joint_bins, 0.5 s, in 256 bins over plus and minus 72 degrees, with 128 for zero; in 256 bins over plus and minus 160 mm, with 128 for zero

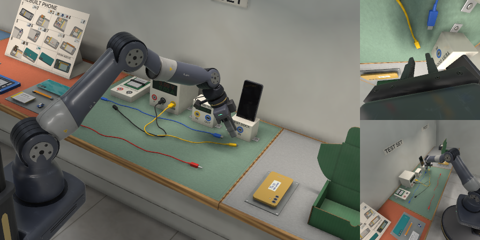R joints 34 57 54 -25 48 53, 583 -440 64, 14 -48 -86, 96 28 0, 31. Torso joints 421. Base. Camera -783 -755 910, 80 31 -51, 39 -92 7

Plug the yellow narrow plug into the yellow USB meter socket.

128 133 131 124 121 133 71 128 128 128 128
